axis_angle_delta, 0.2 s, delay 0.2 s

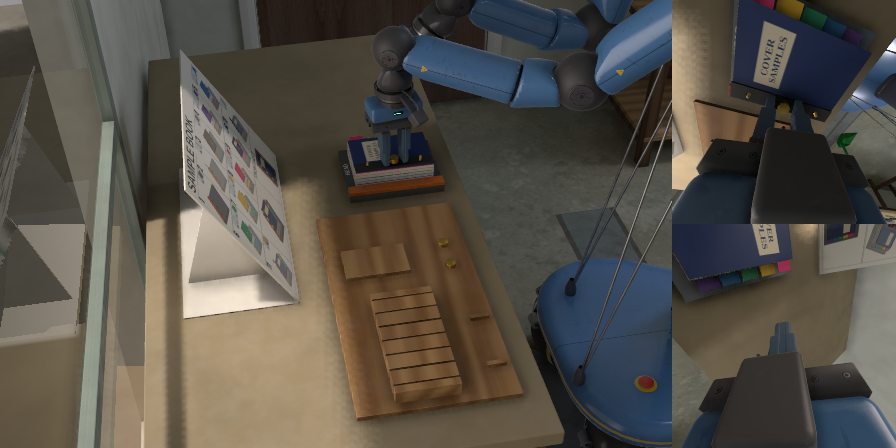R 603 -168 109, 64 6 -76, 77 0 64, 0. L 615 9 75, 0 0 -100, -99 -13 0, 25. Base. Camera 877 1413 1109, -8 -76 -64, -99 14 -5

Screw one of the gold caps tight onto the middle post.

right position: 0.0 0.0 0.0
left position: 0.0 0.0 0.0; rotation: 0.00 0.00 1.00 54.2
base: 0.0 0.0 0.0
